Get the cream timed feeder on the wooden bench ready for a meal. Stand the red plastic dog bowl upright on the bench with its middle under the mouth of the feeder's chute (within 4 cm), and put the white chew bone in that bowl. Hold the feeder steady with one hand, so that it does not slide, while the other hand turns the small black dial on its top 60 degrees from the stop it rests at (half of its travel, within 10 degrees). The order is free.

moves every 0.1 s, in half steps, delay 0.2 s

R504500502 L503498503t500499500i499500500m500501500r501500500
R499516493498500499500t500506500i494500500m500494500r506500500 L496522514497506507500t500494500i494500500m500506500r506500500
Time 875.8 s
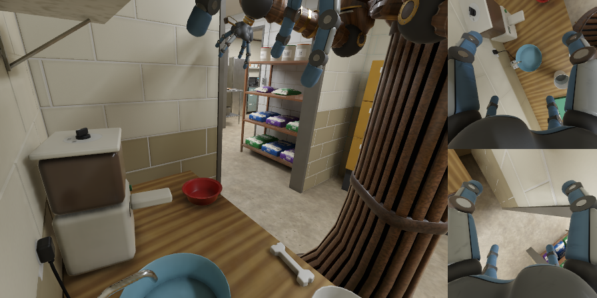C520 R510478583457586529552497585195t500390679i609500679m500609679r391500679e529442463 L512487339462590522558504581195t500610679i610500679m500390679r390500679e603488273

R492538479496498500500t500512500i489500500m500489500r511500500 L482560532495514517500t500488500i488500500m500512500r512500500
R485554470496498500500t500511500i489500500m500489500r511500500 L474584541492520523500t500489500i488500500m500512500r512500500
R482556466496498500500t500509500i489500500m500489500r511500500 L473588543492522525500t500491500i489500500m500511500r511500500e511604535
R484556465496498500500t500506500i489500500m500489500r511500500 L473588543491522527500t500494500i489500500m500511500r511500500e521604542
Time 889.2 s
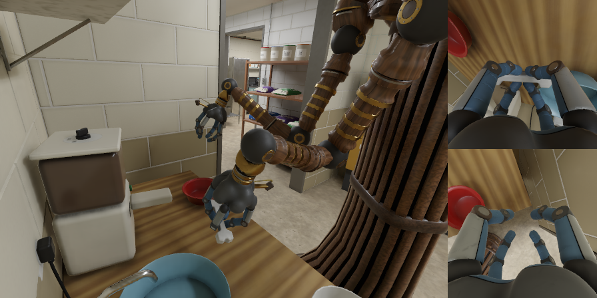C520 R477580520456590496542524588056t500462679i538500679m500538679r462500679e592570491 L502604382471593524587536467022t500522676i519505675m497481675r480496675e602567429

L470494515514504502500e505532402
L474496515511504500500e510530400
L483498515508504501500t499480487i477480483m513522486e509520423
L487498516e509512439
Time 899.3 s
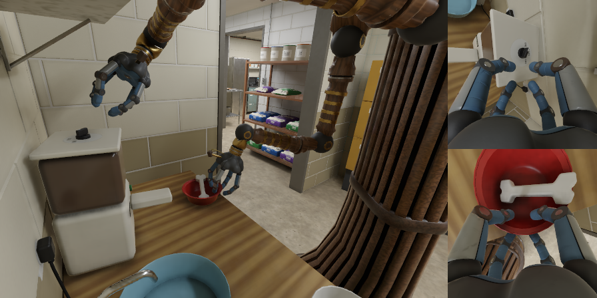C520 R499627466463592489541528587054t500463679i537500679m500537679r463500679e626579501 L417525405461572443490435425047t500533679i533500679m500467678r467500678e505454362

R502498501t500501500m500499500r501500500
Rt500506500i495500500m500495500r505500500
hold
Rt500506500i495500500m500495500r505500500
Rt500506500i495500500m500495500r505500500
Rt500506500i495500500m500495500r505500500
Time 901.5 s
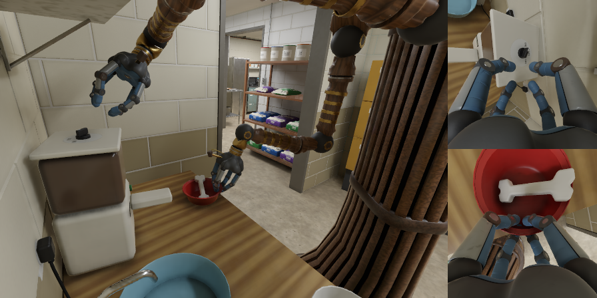C520 R499627466463592489541528587016t500479679i515500679m500515680r490500680e626579501 L417525405461572443490435425047t500533679i533500679m500467678r467500678e505454362

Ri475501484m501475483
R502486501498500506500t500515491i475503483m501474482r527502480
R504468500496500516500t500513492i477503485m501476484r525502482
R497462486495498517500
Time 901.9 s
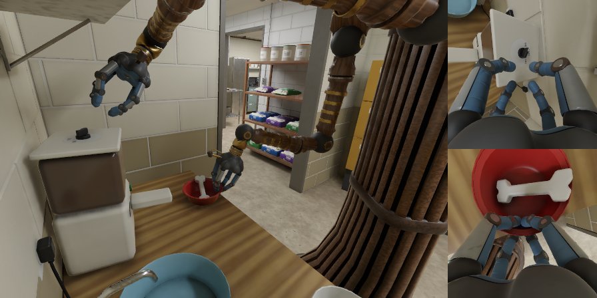C520 R499627466463592489542528587008t500483677i511498678m499511678r490499678e626579501 L417525405461572443490435425047t500533679i533500679m500467678r467500678e505454362

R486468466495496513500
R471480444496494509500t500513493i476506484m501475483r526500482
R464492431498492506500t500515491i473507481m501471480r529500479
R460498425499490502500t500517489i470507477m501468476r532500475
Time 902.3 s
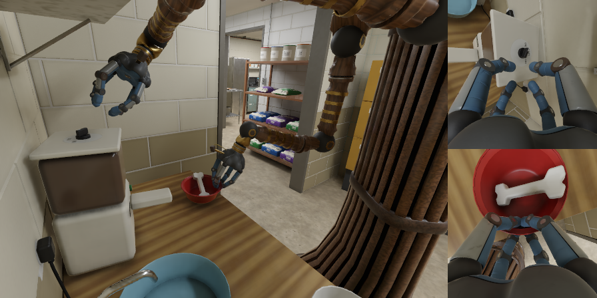C520 R498621462454588485537534586007t500484676i510496677m499511678r491500678e628579503 L418525405461572443490435425047t500533679i533500679m500467678r467500678e505454362

R460500426501490503500t500518488i469507476m501467475r533500474
R462498425499492502500
R465496424499492502500i469508476e452480449
R464496426499492502500e453478447
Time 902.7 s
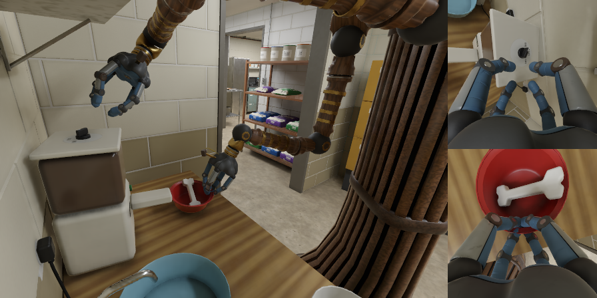C520 R488621446454587482531535589006t500485676i509496677m500510678r491500678e618578494 L417525405461572443490435425047t500533679i533500679m500467678r467500678e505454362

R462498425499490502500
R461500427499490502500t500517489i469509476r534499473
R461498427499492502500
R469504439500494500500
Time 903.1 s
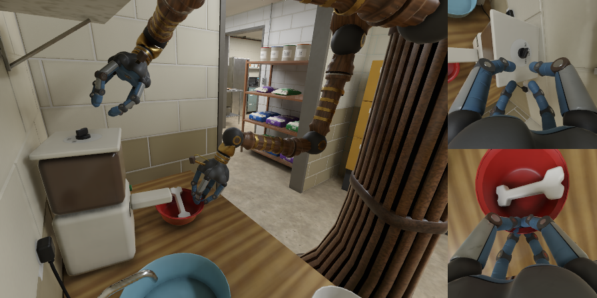C520 R480621428456587479525535591006t500485676i509496677m500510678r491500678e607573482 L417525405461572443490435425047t500533679i533500679m500467678r467500678e505454362

R479510458502494496500
R488518477502496494500
R497522492503500493500i469510476r535498472
R502516501503500493500
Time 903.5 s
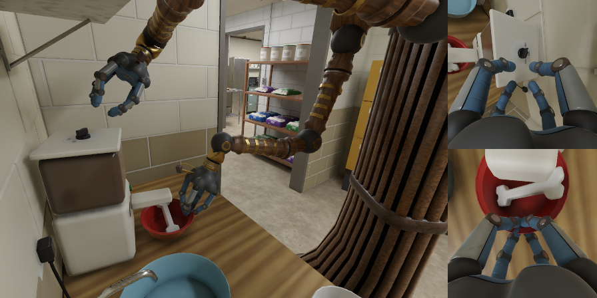C520 R472623414459588478520533592006t500485676i509496677m500510678r491500678e597568472 L417525404461572443490435425047t500533679i533500679m500467678r467500678e505454362

hold
Rt500516490i470511477
hold
Rt500515490i470508477m501468476r534498473
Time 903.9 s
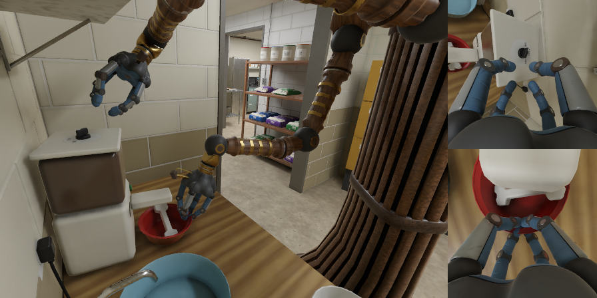C520 R471626413464591479522530593005t500486676i509497677m499511678r491500678e593566469 L417525405461572443490435425047t500533679i533500679m500467678r467500678e505454362

Rt500507496i485504491m500484490r517499489
Rt500499500i499500500m500499500r501500500
R505502504i501500500m500501500r499500500
R507500503t500499500i502500500m500501500r499500500
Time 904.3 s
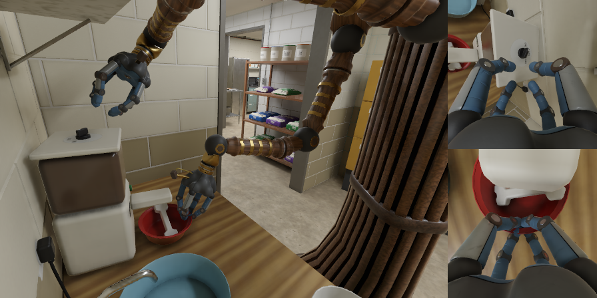C520 R471626413463591479522530593006t500485676i510497677m499511678r491500678e593566470 L417525405461572443490435425047t500533679i533500679m500467678r467500678e505454362

R511490505t500499499i502501499m500501499r499500499
R516474509t500498499i503501499m501502499r498500499
R519458510499500502500t500489500i515502500m501513499r485500499
R522446509498502504500t500480502i521503501m502521500r476500499
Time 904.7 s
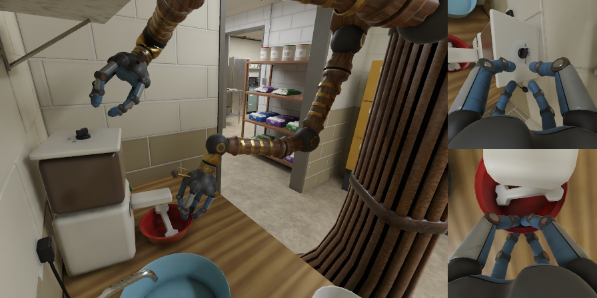C520 R472624413464591479522530593013t500482677i512497678m498514679r487500679e594566470 L417525404461572443490435425047t500533679i533500679m500467678r467500678e505454362

R525434508495506507500t500478502i523502502m501529499r469500498
R526426506494508508500t500480502i521501502m501525500r477500501
R514424502493508510500t500483501i519501501m500519501r483500502
R499426493492508509500t500483501i519501500m500515501r486500502
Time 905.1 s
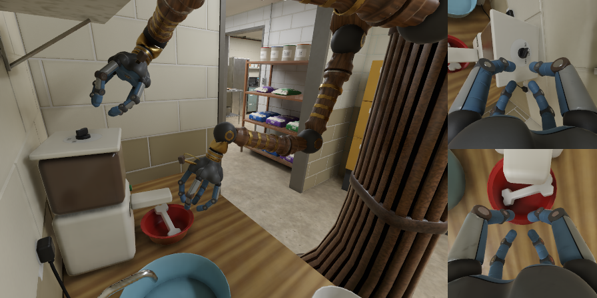C520 R477611415459589478523533591056t500461678i533499678m500536678r463500677e599569473 L417525405461572443490435425047t500533679i533500679m500467678r467500678e505454362

R477446484495506507500t500482500i519501500m500514501r484500501
R453474478t500482500i519500500m500516500r482500500
R440494472t500484500i517500500m500516500r483500500
R438502472t500492500r489500500
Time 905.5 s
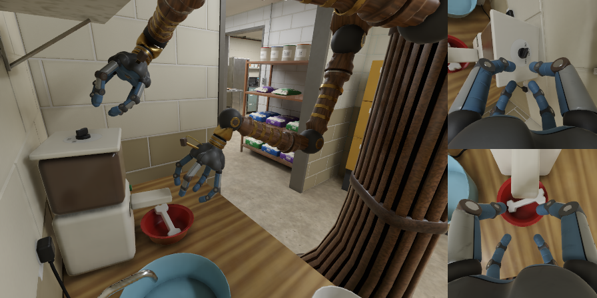C520 R474598413453585476525539589097t500439679i555500679m500556679r444500679e599569472 L417525405461572443490435425047t500533679i533500679m500467678r467500678e505454362

R443502476t500498500
R450500479t500502500
R458500480
R465502485
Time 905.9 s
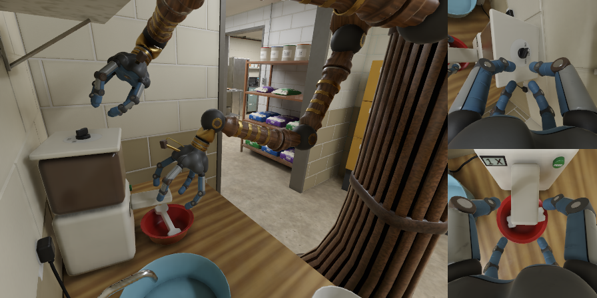C520 R460599406453585477526538589121t500428679i569500679m500569679r431500679e588562464 L417525405461572443490435425047t500533679i533500679m500467678r467500678e505454362

R476500490
R491498496
hold
hold
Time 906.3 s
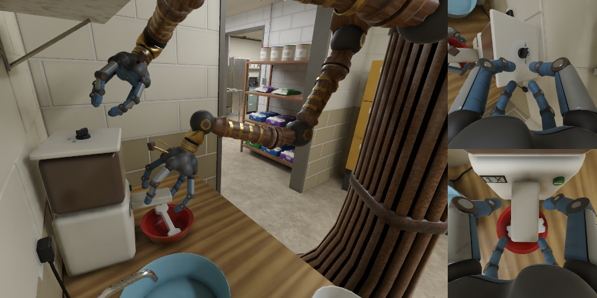C520 R452599403453585477525538589120t500430679i569500679m500569679r431500679e581557460 L417525405461572443490435425047t500533679i533500679m500467678r467500678e505454362

hold
R502500501
hold
Li499500500m500501500r501500500
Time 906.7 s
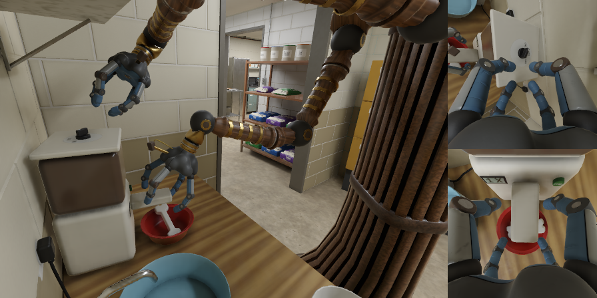C520 R452599403453585477525539589120t500430679i569500679m500569679r431500679e581557460 L417525405461572443490435425047t500533679i533500679m500467678r467500678e505454362

Li494500500m500506500r506500500
Lm500513494
Lm500513494
Lm500513493
Lm500513493
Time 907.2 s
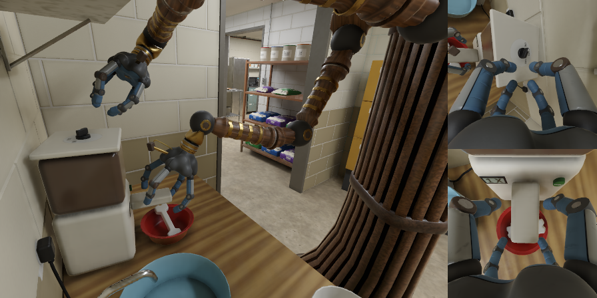C520 R452600403453585477525539589120t500430679i569500679m500569679r431500679e581557460 L417525405461572443490435425042t500533679i529500679m500472678r470500679e505454362

Lm500512492
Lm500512492
Lm500511491
Lm500511491
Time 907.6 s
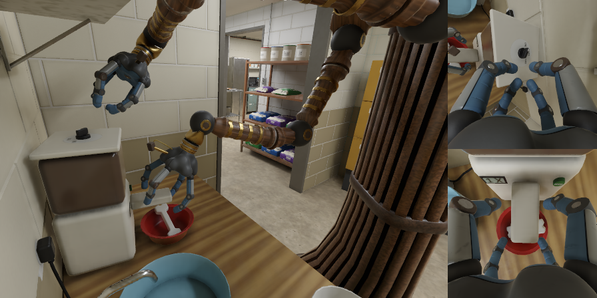C520 R452600403453585477525539589120t500430679i569500679m500569679r431500679e581557460 L417525405461572443490435425026t500533679i527500679m500488668r472500678e505454362

Lm500511491
Lm500510490
Lm500509490
Lm500509491
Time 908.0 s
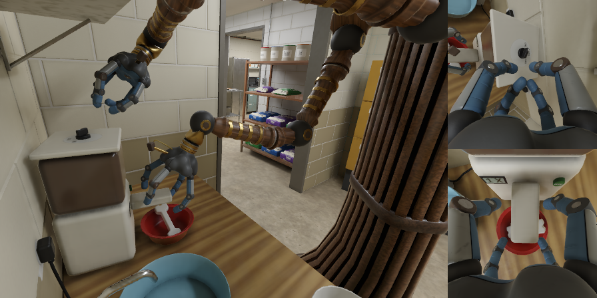C520 R452600403453585477525539589120t500430679i569500679m500569679r431500679e581557460 L417525405461572443490435425013t500533679i527500679m500501658r472500678e505454362

Lm500508493
Lm500507494
L505496504m500507494
Lm500507493
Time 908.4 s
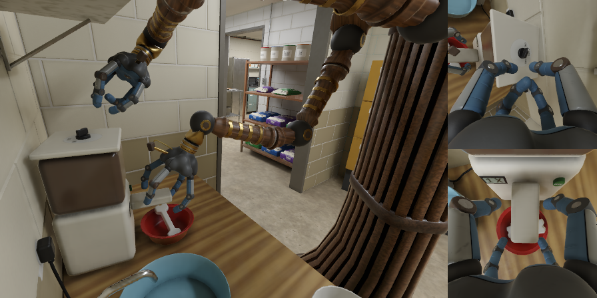C520 R452600403453585477525539589120t500430679i569500679m500569679r431500679e581557460 L417525405461572443490435425002t500533679i527500679m500512647r472500678e505454362

Lm500506494
Lm500504496
hold
Rt500503500i497500500m500497500r503500500 L501500498496498498500
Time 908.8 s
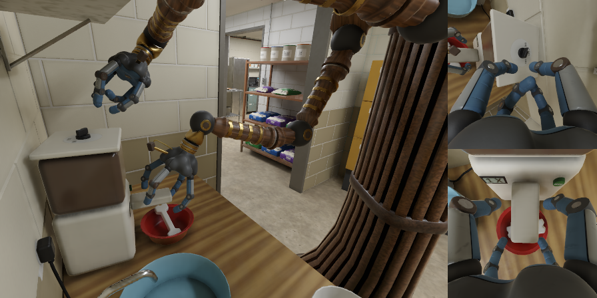C520 R452600403453585477525539589120t500430679i569500679m500569679r431500679e581557460 L417525405461572443490435425000t500533679i527500679m500520640r472500678e505454362

R500498504497500501500t500509500i491500500m500491500r509500500 L492514483489494491500
R497498507t500512500i488500500m500488500r512500500 L480528470484490482500
Rt500512500i488500500m500488500r512500500 L474534463480488481500
R501500503t500513500i488500500m500488500r512500500 L476532464479490482500
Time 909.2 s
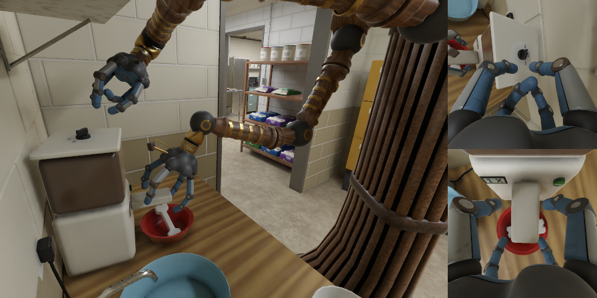C520 R452599403452585476525539588114t500433679i567500679m500567679r433500679e581557460 L417526403464571439490432427000t500533679i527500679m500522638r472500678e505455365

Rt500513500i488500500m500488500r513500500 L484526465482492486500
Rt500513500i500500499m500488500r513500500 L493516466489494491500
Rt500500499i502500499m500488500r513500499 L499510471
Rt500505498i492499498m500496499r504500498 L500508474
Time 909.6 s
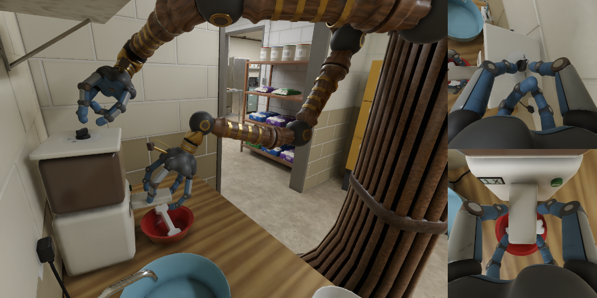C520 R451600404452584476525540588084t500448680i554500679m500552679r448500679e581557460 L411534394480566427485425436000t500533679i527500679m500522638r472500678e503463378

Rt500508497i483499497m499492497r507500497 L501510477e499506497
Rt500513496i477499494m499487494r511501495 L501508481
Ri479498495r513501496 L502502490
Ri481497495r513500495
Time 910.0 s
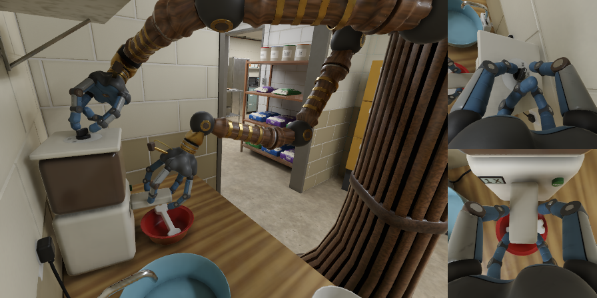C520 R452600403452584476525540588079t500450679i555501679m501549679r452500679e581557460 L410537388482565426484424437000t500533679i527500679m500522638r472500678e503465377

Rt500510497i482496496 L504496502
Rm501486496
R501494503501502498500
hold
